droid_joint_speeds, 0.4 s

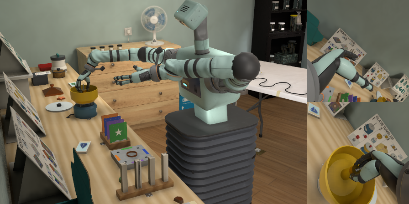R joints 9 84 -1 75 121 -67 -14, 460 -591 152, 0 1 -100, 97 25 0, 24, tips 13 21 104, 19 58 105, 3 59 105. L joints -63 128 84 137 -163 36 6, 432 82 413, 28 -96 -5, -90 -28 33, 81, tips 13 10 103, 18 -89 104, 3 -89 105. Torso joints 249. Base. Camera 873 1372 783, -37 -86 -34, -92 40 -2

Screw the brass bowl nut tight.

[-0.13, 0.53, -0.49, 0.64, -1.29, 0.65, 2.57, 0.89, 0.002, 0.019, -0.008, -0.001, -0.014, -0.005, 0.002, -0.007, -0.002, 0.00, 0.00, 0.00, 0.00, 0.00, 0.00, 0.00, 0.00, 0.000, 0.000, 0.000, 0.000, 0.000, 0.000, 0.000, 0.000, 0.000, 0.000, 0.000, 0.000, 0.000]
